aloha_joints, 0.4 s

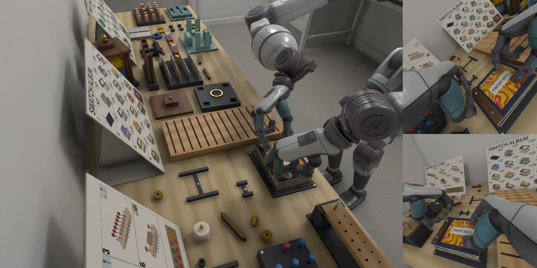R joints 89 27 -74 104 26 -54 107, 782 152 72, 12 70 -71, 98 -18 0, 22, tips 23 28 153, 22 88 154, 9 54 90. L joints 121 54 -104 92 83 -41 12, 839 269 74, 0 0 -100, -87 49 0, 10, tips 25 -36 134, 27 -77 135, 9 -55 81. Torso joints 411. Base. Camera 1245 590 650, -33 -66 -67, -89 45 -1
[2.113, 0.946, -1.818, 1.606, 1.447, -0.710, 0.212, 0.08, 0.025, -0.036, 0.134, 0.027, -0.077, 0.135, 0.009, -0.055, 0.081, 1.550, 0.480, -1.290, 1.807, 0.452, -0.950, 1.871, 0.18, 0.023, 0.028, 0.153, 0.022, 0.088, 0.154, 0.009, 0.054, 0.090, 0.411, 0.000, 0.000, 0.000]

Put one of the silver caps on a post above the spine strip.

[2.106, 0.935, -1.815, 1.621, 1.423, -0.710, 0.240, 0.00, 0.025, -0.039, 0.133, 0.027, -0.073, 0.134, 0.009, -0.054, 0.081, 1.548, 0.479, -1.294, 1.802, 0.449, -0.948, 1.868, 0.19, 0.022, 0.028, 0.153, 0.022, 0.088, 0.154, 0.009, 0.055, 0.086, 0.411, 0.000, 0.000, 0.000]
